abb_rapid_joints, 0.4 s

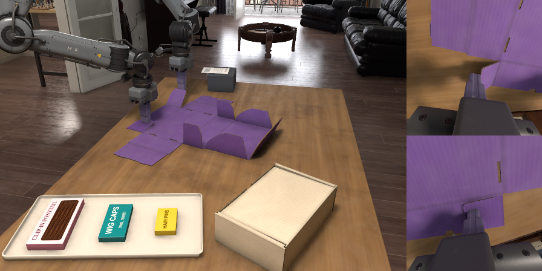R joints -15 22 -52 102 -3 -76 59, 169 -63 23, 0 0 -100, -1 -100 0, 0. L joints -24 31 -29 115 -47 -72 86, 170 172 67, 0 -2 -100, 0 -100 2, 0. Torso joints 647. Base. Camera 902 -964 552, -43 77 -46, 87 49 -1
T_ROB_R: MoveAbsJ [-14.8,21.6,-52.2,101.7,-3.5,-75.5,59.0], vmax, fine, tool0;
T_ROB_R: g_MoveTo 0.0;
T_ROB_L: MoveAbsJ [-23.8,31.0,-29.3,114.6,-47.0,-71.9,85.6], vmax, fine, tool0;
T_ROB_L: g_MoveTo 0.0;
Set_torso [646.6];
Set_base [0.0,0.0,0.0];

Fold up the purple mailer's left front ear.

T_ROB_R: MoveAbsJ [-14.4,21.4,-52.7,100.2,-3.2,-74.6,59.1], vmax, fine, tool0;
T_ROB_L: MoveAbsJ [-20.3,24.7,-35.9,114.2,-44.7,-80.4,86.4], vmax, fine, tool0;
Set_torso [645.3];
Set_base [0.1,0.0,0.0];
